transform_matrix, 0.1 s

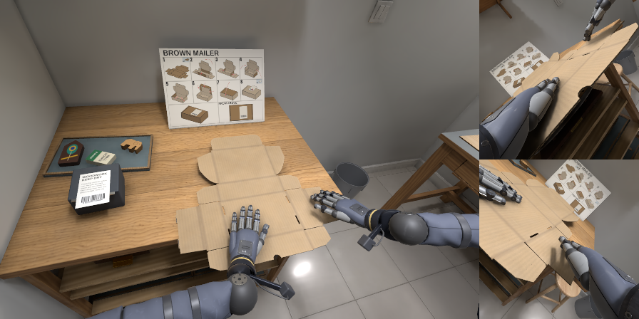R 402 -235 822, 15 3 -99, 96 22 15, 22, tips 55 104 74, 27 139 102, 4 143 112, -17 142 101, -40 121 88. L 414 31 779, 35 -16 -92, -84 39 -38, 31, tips 55 -104 74, 27 -145 95, 4 -155 100, -18 -146 96, -40 -123 85. Base. Camera 146 212 1437, 66 -28 -70, -29 -95 11
right matrix: -0.218 0.965 0.148 0.402 0.976 0.215 0.033 -0.235 0.000 0.151 -0.988 0.822; gripper: 0.022; thumb: 0.055 0.104 0.074; index: 0.027 0.139 0.102; middle: 0.004 0.143 0.112; ring: -0.017 0.142 0.101; little: -0.040 0.121 0.088
left matrix: -0.422 -0.838 0.347 0.414 -0.907 0.388 -0.165 0.031 0.004 -0.384 -0.923 0.779; gripper: 0.031; thumb: 0.055 -0.104 0.074; index: 0.027 -0.145 0.095; middle: 0.004 -0.155 0.100; ring: -0.018 -0.146 0.096; little: -0.040 -0.123 0.085
base: 0.000 0.000 0.000

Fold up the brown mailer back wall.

right matrix: -0.335 0.930 0.153 0.431 0.942 0.329 0.064 -0.249 0.009 0.166 -0.986 0.826; gripper: 0.026; index: 0.027 0.143 0.098; middle: 0.004 0.150 0.105; ring: -0.017 0.145 0.098; little: -0.040 0.123 0.085
left matrix: -0.423 -0.846 0.324 0.414 -0.906 0.394 -0.156 0.031 0.005 -0.359 -0.933 0.773; gripper: 0.028; index: 0.027 -0.144 0.097; middle: 0.005 -0.151 0.104; ring: -0.018 -0.145 0.097; little: -0.040 -0.122 0.085
